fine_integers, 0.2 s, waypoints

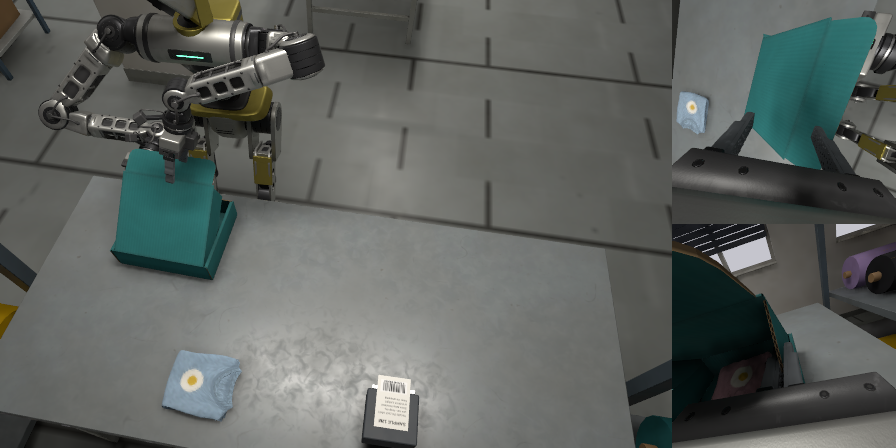R 409 -144 132, 99 -9 -12, -9 -99 -5, 3. L 408 29 276, 26 -21 -94, -97 -1 -26, 80. Base. Camera 1108 530 1207, -53 -7 -84, -14 99 0
40854,-14441,13171,23305,-1589,20602,273,40765,2871,27585,-21487,21849,-5223,7980,0,0,0

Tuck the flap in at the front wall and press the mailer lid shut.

40764,-14405,13083,23405,-1621,20518,973,40775,2871,27586,-21489,21850,-5227,7980,2,5,1
